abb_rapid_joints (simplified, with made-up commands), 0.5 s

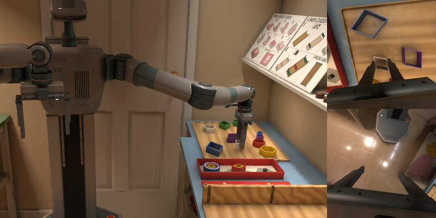R joints 105 33 -88 115 -74 94 -97, 510 -114 274, 0 0 -100, 0 100 0, 128. L joints 81 32 101 89 98 84 135, 270 795 44, 0 0 -100, -97 23 0, 44. Torso joints 669. Base. Camera 1619 -95 694, -90 32 -30, 32 95 4
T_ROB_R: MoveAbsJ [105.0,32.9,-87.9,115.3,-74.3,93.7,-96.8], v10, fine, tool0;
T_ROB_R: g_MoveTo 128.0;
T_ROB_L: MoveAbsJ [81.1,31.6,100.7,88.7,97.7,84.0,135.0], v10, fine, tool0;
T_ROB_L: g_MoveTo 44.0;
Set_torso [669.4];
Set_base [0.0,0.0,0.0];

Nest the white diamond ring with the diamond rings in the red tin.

T_ROB_R: MoveAbsJ [105.0,33.0,-88.0,115.3,-74.3,93.7,-96.9], v10, fine, tool0;
T_ROB_L: MoveAbsJ [84.3,23.7,97.2,92.5,95.7,85.5,129.0], v150, fine, tool0;
T_ROB_L: g_MoveTo 36.2;
